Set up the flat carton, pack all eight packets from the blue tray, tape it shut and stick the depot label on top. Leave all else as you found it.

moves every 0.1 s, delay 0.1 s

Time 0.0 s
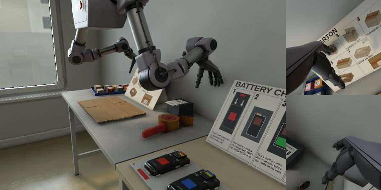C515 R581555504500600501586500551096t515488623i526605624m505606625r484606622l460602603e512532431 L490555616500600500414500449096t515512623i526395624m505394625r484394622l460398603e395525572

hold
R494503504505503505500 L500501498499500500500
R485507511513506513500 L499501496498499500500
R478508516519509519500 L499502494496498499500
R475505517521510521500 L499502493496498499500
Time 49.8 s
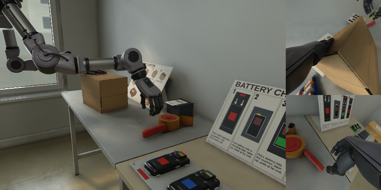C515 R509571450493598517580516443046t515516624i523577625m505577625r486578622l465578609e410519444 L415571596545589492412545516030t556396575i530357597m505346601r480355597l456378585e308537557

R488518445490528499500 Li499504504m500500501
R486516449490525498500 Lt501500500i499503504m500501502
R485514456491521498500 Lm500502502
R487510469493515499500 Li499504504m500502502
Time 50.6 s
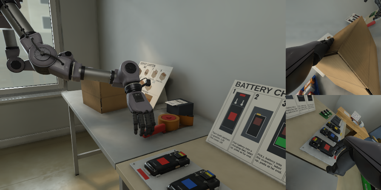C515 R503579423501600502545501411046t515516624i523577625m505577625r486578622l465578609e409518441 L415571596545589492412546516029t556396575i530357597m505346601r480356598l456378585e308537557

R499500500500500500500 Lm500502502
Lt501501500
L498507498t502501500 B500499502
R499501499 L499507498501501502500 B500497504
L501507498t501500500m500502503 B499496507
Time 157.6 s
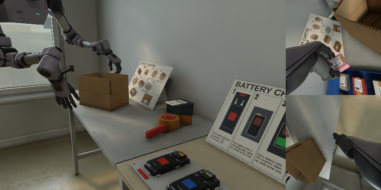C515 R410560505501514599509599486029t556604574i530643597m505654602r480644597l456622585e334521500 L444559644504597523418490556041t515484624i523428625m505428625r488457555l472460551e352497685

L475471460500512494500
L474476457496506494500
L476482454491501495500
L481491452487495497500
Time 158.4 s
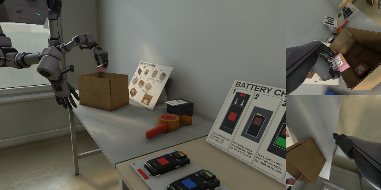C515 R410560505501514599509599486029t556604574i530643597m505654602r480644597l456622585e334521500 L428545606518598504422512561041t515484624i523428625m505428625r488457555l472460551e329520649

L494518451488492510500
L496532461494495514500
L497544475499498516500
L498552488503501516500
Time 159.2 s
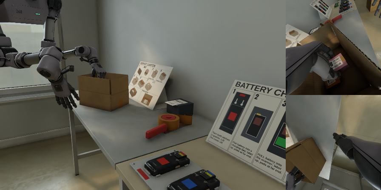C515 R410560505501514599509599486029t556604574i530643597m505654602r480644597l456622585e334521500 L423574583483598495415488552041t515484624i523428625m505428625r488457555l472460551e333526615

L497547500499501509500
L497538502499500507500
L497529502500500505500
L498516502500500503500
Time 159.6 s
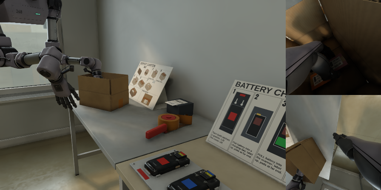C515 R410560505501514599509599486029t556604574i530643597m505654602r480644597l456622585e334521500 L421594583469595494419477554041t515484624i523428625m505428625r488457555l472460551e340527617

L499506500
hold
hold
Lt500486498i500507499m500508497
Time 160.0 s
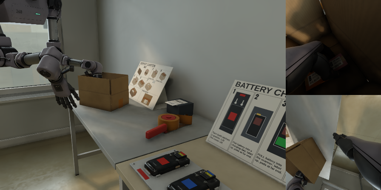C515 R410560505501514599509599486029t556604574i530643597m505654602r480644597l456622585e334521500 L421598583466594494420474554041t515484624i523428625m505428625r488457555l472460551e342527618

Lt500495500i500502500m500503500
Lt500501500i500499500m500499500
hold
Li500499500m500499500
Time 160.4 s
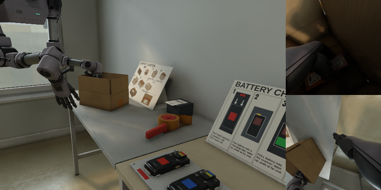C515 R410560505501514599509599486029t556604574i530643597m505654602r480644597l456622585e334521500 L421598583466594494420475554044t515486625i523427626m505427626r488457555l472460551e342527618

Lt501500500i500499500m500499500
Lt500502500i500497500m500497500
Lt500506500i501492500m500491500r500501503l500501502
Lt500509500i501490500m500489500r500503506l501502505
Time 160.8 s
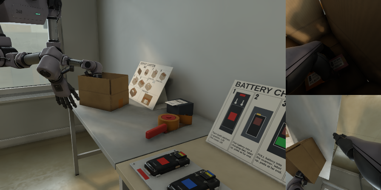C515 R410560505501514599509599486029t556604574i530643597m505654602r480644597l456622585e334521500 L421598583466594494420475554047t515487624i523424626m505425626r488457555l472460551e342527618

Lt500507500r500503507l501503506
Lt500503500r500502506l500501505
Lt500499500r500500505l500500504
L501496500500500499500t500498500r500500503
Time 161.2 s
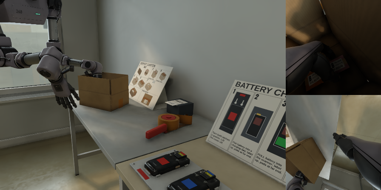C515 R410560505501514599509599486029t556604574i530643597m505654602r480644597l456622585e334521500 L421598583466594494420475554064t515494624i524415626m505415626r489460563l473463557e342527618

L502478499501500495500t500498500r500500502
L504458498501500491500l500500501
L503445499501499489500
L503443502500498489500
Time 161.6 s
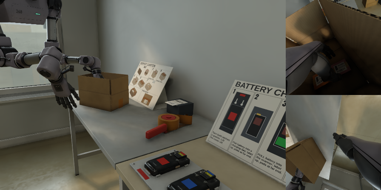C515 R410560505501514599509599486029t556604574i530643597m505654602r480644597l456622585e334521500 L422587583475597495417481553062t515492624i524415626m505415626r489460566l473462559e338527617

L502445503499498488500
L502444504497498486500
L501446506496498485500
L502447512496498485500
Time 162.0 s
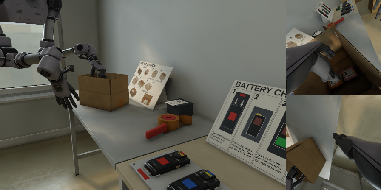C515 R410560505501514599509599486029t556604574i530643597m505654602r480644597l456622585e334521500 L424564584493599492414498551062t515492624i524415626m505415626r489460566l473462560e330526615

L504457525499497487500
L507469538503497489500
L509482549507498493500
L511492552510498496500
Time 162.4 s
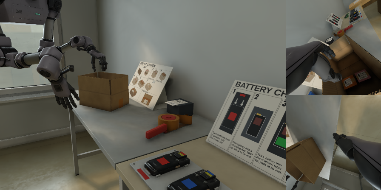C515 R410560505501514599509599486029t556604574i530643597m505654602r480644597l456622585e334521500 L426548596511599493413513548062t515492624i524415626m505415626r489460566l473462560e325524625

L514498552511497499500
L517501552511496500500
L521506549509494501500
L523513548507490503500
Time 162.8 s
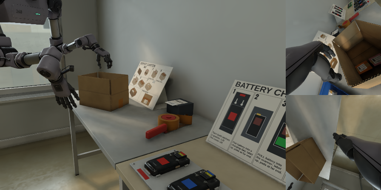C515 R410560505501514599509599486029t556604574i530643597m505654602r480644597l456622585e334521500 L432547617512599508411507546062t515492624i524415626m505415626r489460566l473462560e332518657

L524521544503486504500
L522526539499484505500
L519529535497482505500
L516530532496481505500
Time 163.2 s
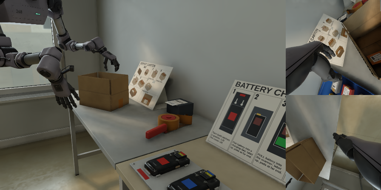C515 R410560505501514599509599486029t556604574i530643597m505654602r480644597l456622585e334521500 L441556635503599512404500527062t515492624i524415626m505415626r489460566l473462560e343508674

L514529530495481504500
L512528530495482503500
L512527533496482503500
L510526533496481503500
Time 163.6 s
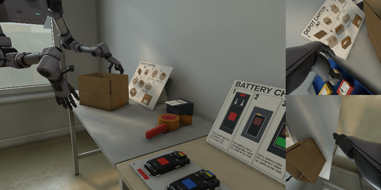C515 R410560505501514599509599486029t556604574i530643597m505654602r480644597l456622585e334521500 L447568647495600505400495502062t515492624i524415626m505415626r489460566l473462560e348507675

L509524534496481502500
L508523534496481501500
L507522536496481501500
L506518532497483501500
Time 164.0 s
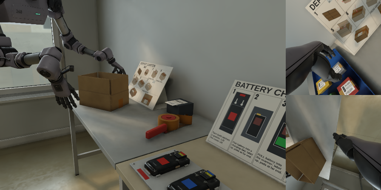C515 R410560505501514599509599486029t556604574i530643597m505654602r480644597l456622585e334521500 L450578661492600496404491475062t515492624i524415626m505415626r489460566l473462560e352507675

L503511521499489500500
L501504508500495500500
hold
hold
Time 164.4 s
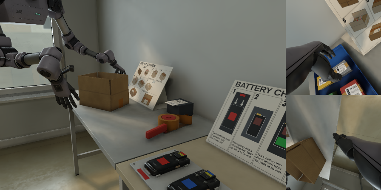C515 R410560505501514599509599486029t556604574i530643597m505654602r480644597l456622585e334521500 L451582668491599493408489463062t515492624i524415626m505415626r489460566l473462560e355507675

L501517497500497500500
L501533493500494500500
L500536491
L500526495
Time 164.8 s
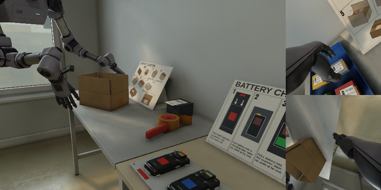C515 R410560505501514599509599486029t556604574i530643597m505654602r480644597l456622585e334521500 L452590667492599492410489458062t515492624i524415626m505415626r489460566l473462560e355512668

L500521500
L499520501
L500513499
L500505500
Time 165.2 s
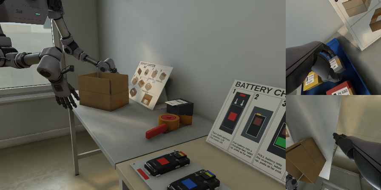C515 R410560505501514599509599486029t556604574i530643597m505654602r480644597l456622585e334521500 L451599666492599492410489458062t515492624i524415626m505415626r489460566l473462560e357516661

hold
L500500500500499500500
hold
hold
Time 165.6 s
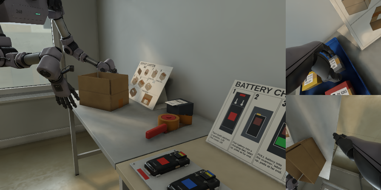C515 R410560505501514599509599486029t556604574i530643597m505654602r480644597l456622585e334521500 L452599666492599492410489457062t515492624i524415626m505415626r489460566l473462560e358516660

Lt500498500i500501500m500502500
Lt500495500i500504500m500505500
hold
Lt500495500i500504500m500506500
Lt500496500i500505500m500506500
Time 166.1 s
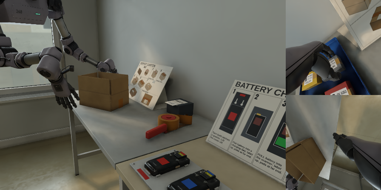C515 R410560505501514599509599486029t556604574i530643597m505654602r480644597l456622585e334521500 L452599666492599492410489457054t515488624i524419626m505419626r489460566l473462560e358517660

Lt500496500i500505500m500506500
Lt500496500i500505500m500506500
Lt500501500i499506500m500501499
Li499506500
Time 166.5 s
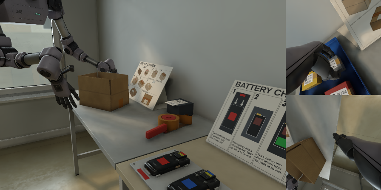C515 R410560505501514599509599486029t556604574i530643597m505654602r480644597l456622585e334521500 L452599666492599492410489457046t515485625i523424626m505424626r489460566l473462560e358517660

Lt500497500i500502500m500503499
Lt501488499i500503499m500507499r500500498l500500498
Lt501480497i500505498m500509498r500500497
L500496500t501480496i499507498m500509497l500500497
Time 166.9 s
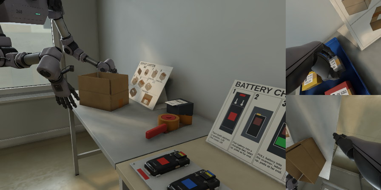C515 R410560505501514599509599486029t556604574i530643597m505654602r480644597l456622585e334521500 L452599666492599492410489457045t515486625i523426626m505426625r489460565l473462559e358517660

L501478501i499509498m500510497r500500497
L502458498500502499500t501482497r500500497l500500498
L503451486501507499500m500511497l500500498
L502458470501512499500r500500497l500500498
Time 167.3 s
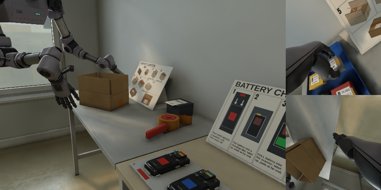C515 R410560505501514599509599486029t556604574i530643597m505654602r480644597l456622585e334521500 L452588666493599493409491459043t515484624i523426625m505426625r489460561l473462556e356514665

L502463457501517498500
L501468456502519497500r500499497l500499498
L500469456502519496500
L500470458502519496500
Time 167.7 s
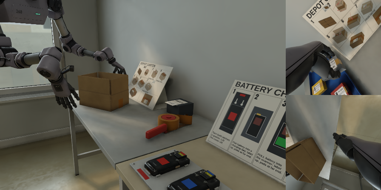C515 R410560505501514599509599486029t556604574i530643597m505654602r480644597l456622585e334521500 L453574649495600497402495481043t515484624i523426625m505426625r488459558l473462554e353512668

L499468460503519495500r500499499l500499498
L499466462503518494500
L497465464503517493500
L495464464504518493500r500499499l500499499
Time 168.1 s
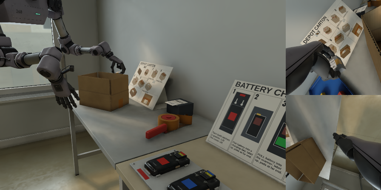C515 R410560505501514599509599486029t556604574i530643597m505654602r480644597l456622585e334521500 L453561633503600502400503506043t515484624i523426625m505426625r488458557l472461551e350515664

L492465462504518493500
L491467459502517493500
L489474455499515494500
L488481450497514495500
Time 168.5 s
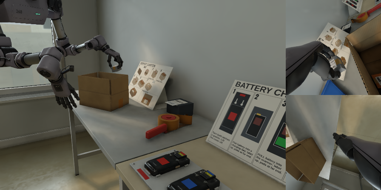C515 R410560505501514599509599486029t556604574i530643597m505654602r480644597l456622585e334521500 L450547618514599505406512531043t515484624i523426625m505426625r488457556l472460551e348519656

L489492448496511498500
L491499446495510501500
L495510449495508504500
L499521454497507507500
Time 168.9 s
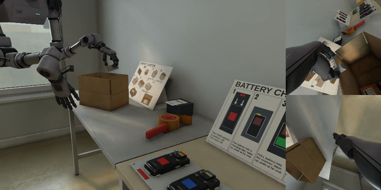C515 R410560504501514599509599486029t556604574i530643597m505654602r480644597l456622585e334521500 L446544596516599497412516544043t515484624i523426625m505426625r488457556l472460551e344527631

L502535465500505510500
L504545479504504513500
L505553492506502514500
L506554498507501514500
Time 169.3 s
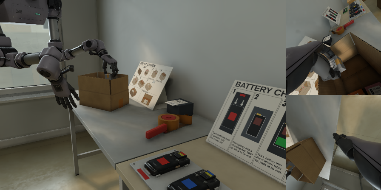C515 R410560505501514599509599486029t556604574i530643597m505654602r480644597l456622585e334521500 L446560583501600498414502550043t515484624i523426625m505426625r488457556l472460551e347527614

L506555501507500512500
L506553502506500510500
L504551503505500509500
L503545503503500507500
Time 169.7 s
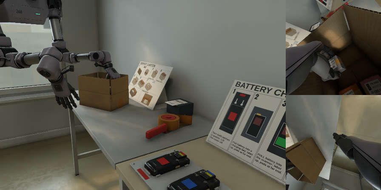C515 R410560505501514599509599486029t556604574i530643597m505654602r480644597l456622585e334521500 L448582584483598507415482550043t515484624i523426625m505426625r488457556l472460551e357527612

L501536503502500505500
L500529503502500504500
L500516503
hold
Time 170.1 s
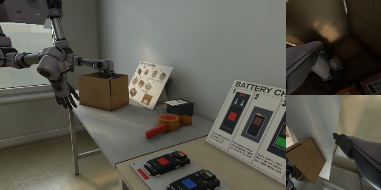C515 R410560505501514599509599486029t556604574i530643597m505654602r480644597l456622585e334521500 L448596585476596510417474549043t515484624i523426625m505426625r488457556l472460551e363525611

hold
hold
Lt501486498i500506499m500508498
Lt500495500i500502500m500503500
L500500500t500501500i500499500m500499500
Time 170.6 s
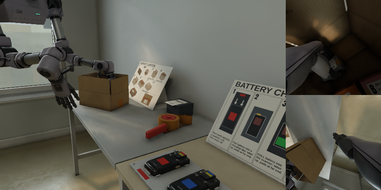C515 R410560505501514599509599486029t556604574i530643597m505654602r480644597l456622585e334521500 L448597586476597510417474549043t515484624i523426625m505426625r488457556l472460551e364525611

hold
Li500499500
Lt500501500i500499500m500499500
Lt500503500i500497500m500497500
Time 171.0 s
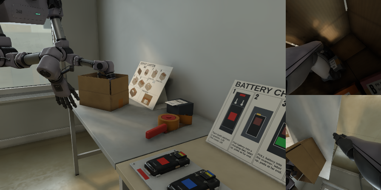C515 R410560505501514599509599486029t556604574i530643597m505654602r480644597l456622585e334521500 L448597586476597510417474549047t515486624i523424625m505424626r488457556l472460551e364525611

Lt500506500i501493500m500491500r500501503l500501502
Lt500509500i501490500m500489500r500502506l500501504
Li501490500m500491500r500503507l500501504
Lt500503500r500501506l500501505
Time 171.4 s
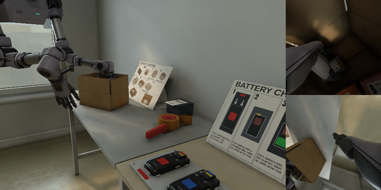C515 R410560505501514599509599486029t556604574i530643597m505654602r480644597l456622585e334521500 L448597586476597510417474549063t515494624i524416625m505415626r488459560l472461553e364525611

Lr500500504l500501504
L500496499r500500503l500501504
L500477497499500497500
L499455495497500493500
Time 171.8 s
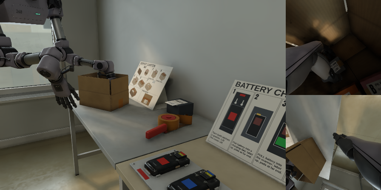C515 R410560505501514599509599486029t556604574i530643597m505654602r480644597l456622585e334521500 L448596585476597510417474549068t515495624i524412625m505412626r489460565l473462559e364525611

L496442496495500490500
L494440497495500490500
L493439498494499488500
L494441500493499487500
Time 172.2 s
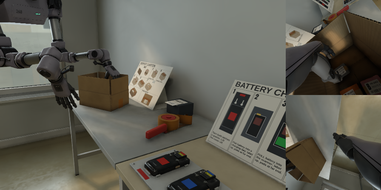C515 R410560505501514599509599486029t556604574i530643597m505654602r480644597l456622585e334521500 L447573584490599504414490550068t515495624i524412625m505412626r489460566l473462559e355527612

L493444509492499485500
L494449520494499485500
L495462536498498487500
L498475548502497490500
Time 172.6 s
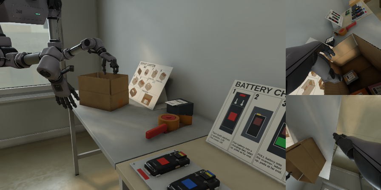C515 R410560505501514599509599486029t556604574i530643597m505654602r480644597l456622585e334521500 L445551588511599495413512548068t515495624i524412625m505412626r489460566l473462559e345527618

L500487556505497493500
L501496558506498496500
L502507556505497500500
L503517556503495504500
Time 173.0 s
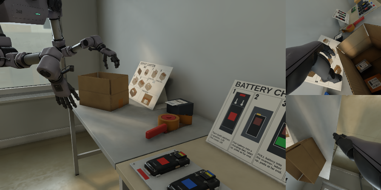C515 R410560504501514599509599486029t556604574i530643597m505654602r480644597l456622585e334521500 L445546611520598503413516546068t515495624i524412625m505412626r489460566l473462559e342523647

L502527550500492507500
L501535548498489509500
L498539545496486509500
L497540546495485509500
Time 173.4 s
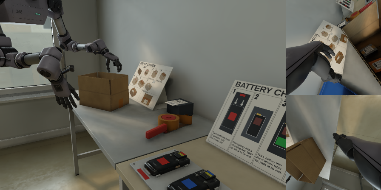C515 R410560505501514599509599486029t556604574i530643597m505654602r480644597l456622585e334521500 L445558632509600504407507535068t515495624i524412625m505412626r489460566l473462559e345509673

L496537547495484509500
L496534549496483508500
L496530551496483506500
L495526553496483505500
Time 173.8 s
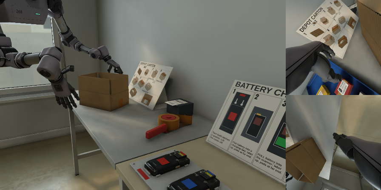C515 R410560505501514599509599486029t556604574i530643597m505654602r480644597l456622585e334521500 L443573651497600497401497512068t515495624i524412625m505412626r489460566l473462559e347501681

L495521555497482504500
L495518558498481504500
L495514558498482503500
L496509558498483502500
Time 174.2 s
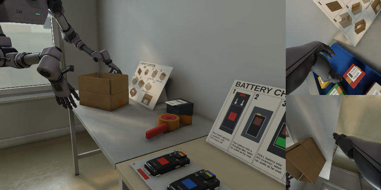C515 R410560505501514599509599486029t556604574i530643597m505654602r480644597l456622585e334521500 L441582674492599491401491487068t515495624i524412625m505412626r489460566l473462559e349494687

L496505559499483500500
L496502556499483500500
L497501535500489500500
L499500514
